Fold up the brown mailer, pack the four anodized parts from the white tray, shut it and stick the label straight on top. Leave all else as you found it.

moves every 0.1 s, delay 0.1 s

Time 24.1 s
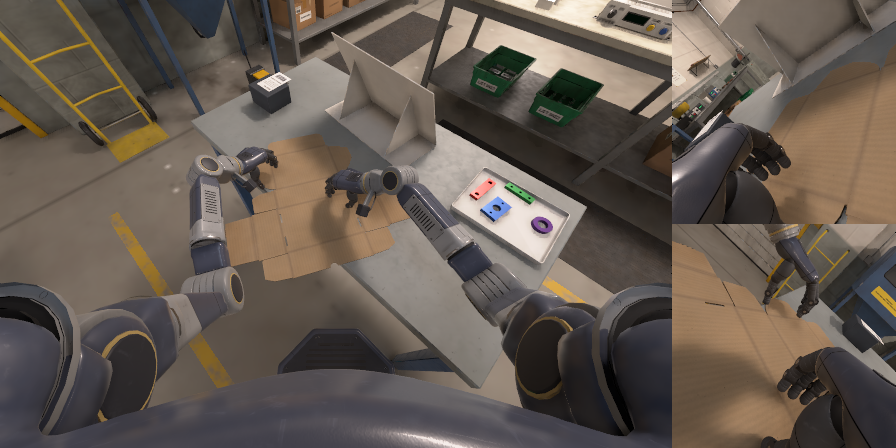C561 R498659358483598512419479555049t514514624i521578625m504578625r488578622l473580609e571620275 L440658384517595528453533418067t519504624i521423625m504422625r488421622l473420609e436624276 E500560

Lt495462496
Rt503498500 Lt495458495
Lt495455493
Lt495453492
Lt496453491
Lt496452491
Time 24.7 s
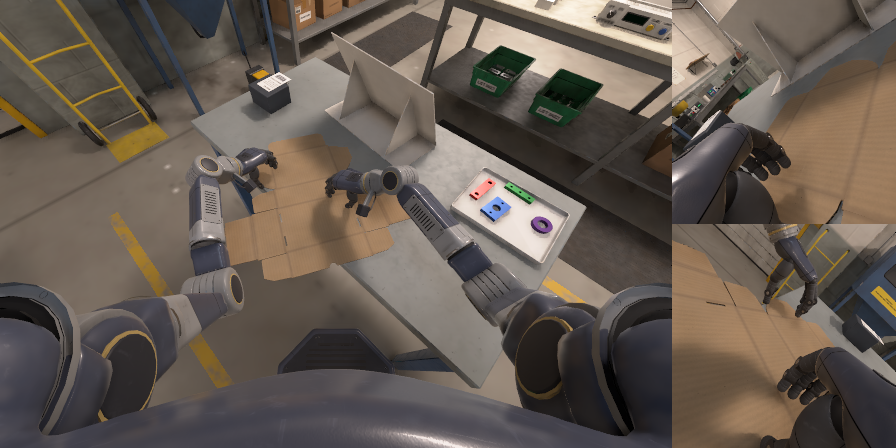C561 R498659358483598512419479554048t515515624i521578625m504578625r488578622l473580609e571620276 L440658383516595527453532418063t516501624i521423625m504422625r488421622l473420609e436624276 E500560

Rt503498501 Lt496452490
Lt496452490
Rt502499501
Lt496452490
hold
Lt496452490
hold
Rt502499500 Lt496452490
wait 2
Rt502499499
L504502506
L500502493
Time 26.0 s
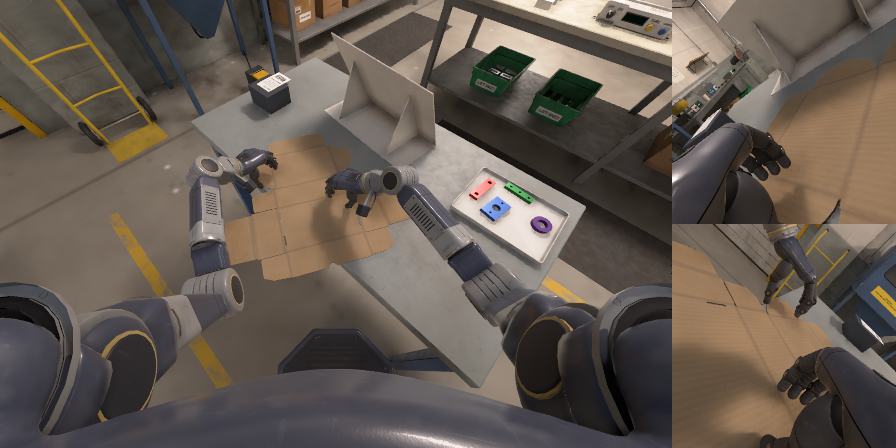C560 R498659358483598512419479554047t515516624i521578625m504578625r488578622l473580609e571620276 L440658383516595527453531417062t513499624i521423625m504422625r488421622l473420609e436624276 E500560

L497501483
R501504500t500499501 L500498488t506462491
Rt499500501 L503494498t507471492
Rt498501501 L506493507t508476494
L506499510t507507503
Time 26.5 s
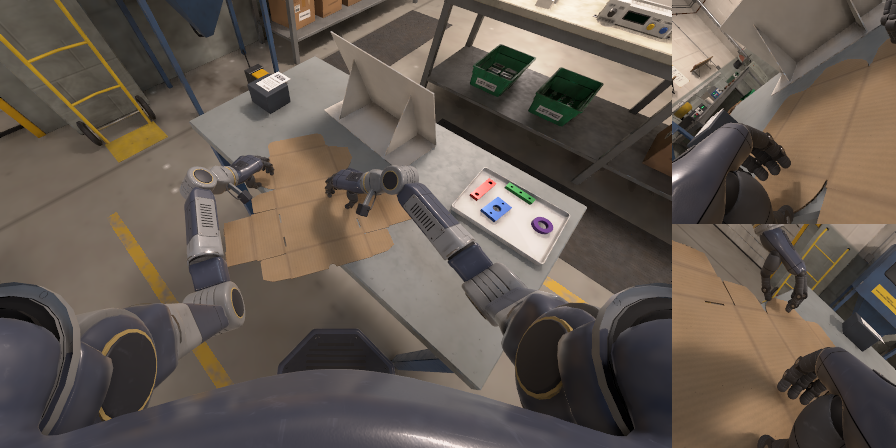C561 R498659357483598511419480555048t518515624i521578625m504578625r488578622l473580609e571620274 L438658377518594530453535419025t507463619i521423625m504422625r488421622l473420609e437627269 E500560

Rt497500500 L504501510t505525508
Rt496500500 L503501511t503525507
Rt495500500 L504500514t501516503
L506500515
Rt496500500 L508502515t500504500
